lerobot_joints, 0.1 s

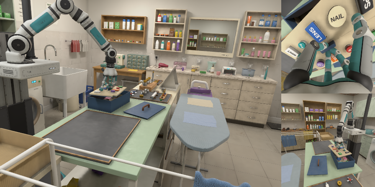R joints -42 40 99 0 41 35, 473 370 158, 0 -1 -100, 99 12 0, 7, tips 0 -12 146, 90 -29 145, 6 9 146, -6 9 146, -89 -29 145. Torso joints 835. Base. Camera 1086 -906 519, -27 92 -27, 95 30 7
{"j1.pos": -41.9, "j2.pos": 39.8, "j3.pos": 98.7, "j4.pos": -0.4, "j5.pos": 41.5, "j6.pos": 35.4, "grip.pos": 4, "thumb_x.pos": 0.0, "thumb_y.pos": -12.2, "thumb_z.pos": 146.1, "index_x.pos": 89.7, "index_y.pos": -29.0, "index_z.pos": 144.7, "middle_x.pos": 6.1, "middle_y.pos": 9.2, "middle_z.pos": 146.0, "ring_x.pos": -6.1, "ring_y.pos": 9.2, "ring_z.pos": 146.1, "little_x.pos": -89.0, "little_y.pos": -28.7, "little_z.pos": 145.5, "t1.pos": 835.2, "forward.pos": 0.0, "left.pos": 0.0, "turn_left.pos": 0.0}

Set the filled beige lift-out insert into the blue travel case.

{"j1.pos": -45.7, "j2.pos": 42.9, "j3.pos": 94.8, "j4.pos": -0.1, "j5.pos": 42.0, "j6.pos": 48.4, "grip.pos": 10, "thumb_x.pos": 0.0, "thumb_y.pos": 16.7, "thumb_z.pos": 123.8, "index_x.pos": 89.6, "index_y.pos": -29.0, "index_z.pos": 144.7, "middle_x.pos": -7.0, "middle_y.pos": -13.7, "middle_z.pos": 127.1, "ring_x.pos": 7.6, "ring_y.pos": -13.0, "ring_z.pos": 127.1, "little_x.pos": -89.6, "little_y.pos": -28.8, "little_z.pos": 145.0, "t1.pos": 835.2, "forward.pos": 0.0, "left.pos": 0.0, "turn_left.pos": 0.0}
